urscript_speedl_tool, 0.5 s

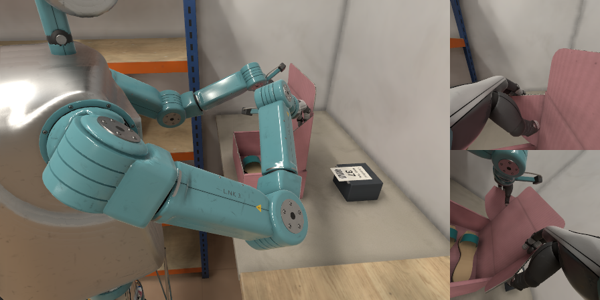R 206 394 742, 28 94 19, 53 -32 79, 61, tips 16 8 125, 21 84 125, 4 84 125. L 198 397 1039, 66 71 25, 27 8 -96, 48, tips 15 -16 124, 21 -78 126, 4 -80 125. Base. Camera 664, 0 52 85, 100 0 0

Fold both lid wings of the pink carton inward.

speedl(in_tool([0.068, 0.049, 0.003, 0.05, -0.10, 0.34]), a=5) # right
rq_move(134) # right
set_thumb([-0.004, 0.010, -0.002]) # right
set_index([0.000, -0.008, -0.001]) # right
set_middle([-0.001, -0.004, -0.001]) # right
speedl(in_tool([-0.032, 0.061, -0.044, -0.19, 0.03, 0.19]), a=5) # left
rq_move(103) # left
set_thumb([0.000, 0.003, 0.000]) # left
set_index([0.000, -0.002, 0.000]) # left
set_middle([0.000, -0.003, 0.000]) # left
set_base([0.000, 0.000, 0.000])
